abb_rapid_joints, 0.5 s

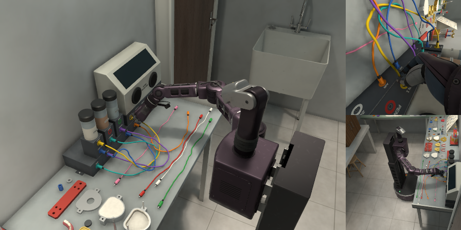R joints 86 48 -95 72 110 -45 -99, 641 -230 105, 64 -14 -75, -9 96 -26, 0, tips 13 29 105, 14 46 106, 6 36 62, -8 34 55, -18 32 50. Torso joints 669. Base. Camera -82 630 1012, 41 -67 -62, -85 -52 0
MoveAbsJ [86.2,47.8,-95.5,71.5,110.3,-44.5,-99.4], vmax, fine, tool0;
g_MoveTo 0.0;
Set_thumb [12.6,29.1,104.8];
Set_index [13.8,46.3,106.2];
Set_middle [5.6,36.1,62.1];
Set_ring [-8.2,33.7,55.3];
Set_little [-17.9,32.5,49.8];
Set_torso [669.2];
Set_base [0.0,0.0,0.0];

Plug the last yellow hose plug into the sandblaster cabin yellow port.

MoveAbsJ [86.3,47.1,-95.1,70.3,110.6,-45.2,-99.7], vmax, fine, tool0;
Set_thumb [13.6,42.8,100.4];
Set_index [15.5,31.2,99.9];
Set_middle [5.6,36.2,57.4];
Set_ring [-8.2,33.7,52.3];
Set_little [-17.0,33.0,47.3];
Set_base [0.2,0.0,0.0];
